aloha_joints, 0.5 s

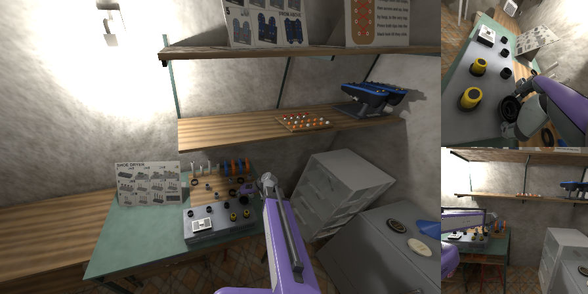R joints 8 78 50 38 -76 -92, 578 44 116, 0 0 -100, 25 97 0, 54, tips 15 13 122, 23 83 123, 6 81 123, -8 31 74, -18 32 67. Torso joints 708. Base. Camera 43 174 922, 80 2 -60, 3 -100 0
[0.132, 1.360, 0.050, 0.662, -1.330, -1.605, 0.58, 0.015, 0.013, 0.122, 0.023, 0.083, 0.123, 0.006, 0.081, 0.123, -0.008, 0.031, 0.074, -0.018, 0.032, 0.067, 0.708, 0.000, 0.000, 0.000]

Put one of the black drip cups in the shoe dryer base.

[0.133, 1.336, 0.052, 0.665, -1.310, -1.621, 0.55, 0.015, 0.014, 0.122, 0.023, 0.083, 0.123, 0.006, 0.079, 0.123, -0.008, 0.031, 0.075, -0.017, 0.032, 0.068, 0.708, 0.000, 0.000, 0.000]
